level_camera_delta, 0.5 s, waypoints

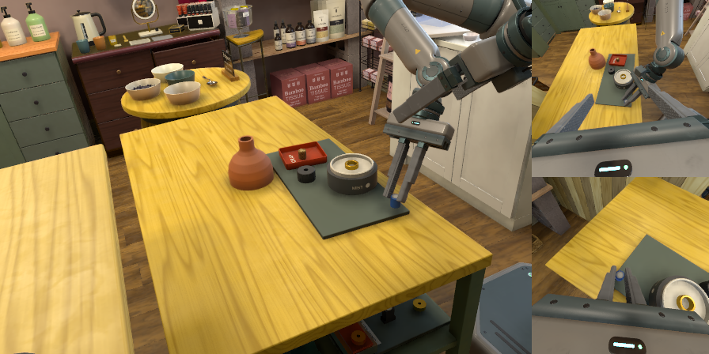R 215 516 750, -42 79 -45, -73 0 68, 20. L 248 285 676, -38 67 64, 86 0 51, 128. Camera 568, -6 51 86, 99 12 0

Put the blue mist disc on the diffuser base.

R460430570501533500480 L500500500
